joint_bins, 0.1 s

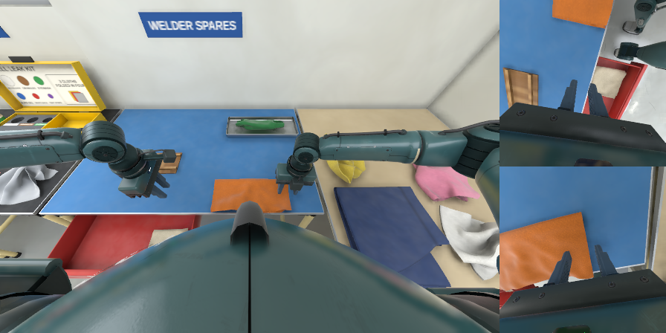R joints 78 39 -104 109 74 -70 75, 399 -132 833, 1 5 -100, -4 -100 -5, 44. L joints 104 68 -122 130 80 -66 -28, 353 252 915, 9 -9 -99, -100 0 -9, 22. Torso joints 416. Base. Head 0 52. Camera 105 0 1337, 62 0 -78, 0 -100 0

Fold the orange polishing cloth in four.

126 127 127 126 126 129 128 102 128 128 128 128 128 128 128 51 128 128 128 128 128 128
